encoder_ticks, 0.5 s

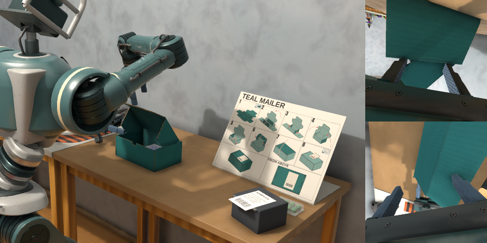R joints 111 7 -99 85 -83 84 -39, 482 36 245, 25 -1 -97, -88 -43 -22, 98. L joints 37 46 -56 84 151 -49 78, 491 103 96, 18 -98 -7, 98 18 2, 71. Torso joints 318. Base. Camera -687 -1159 684, 73 61 -31, 65 -76 4
3306,2128,926,3015,1103,2998,1609,98,2466,2573,1416,3008,3762,1489,2939,71,318,0,0,2048

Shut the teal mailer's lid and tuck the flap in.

3246,2129,886,3053,1061,2947,1649,98,2465,2570,1408,2999,3748,1497,2933,70,316,0,0,2048
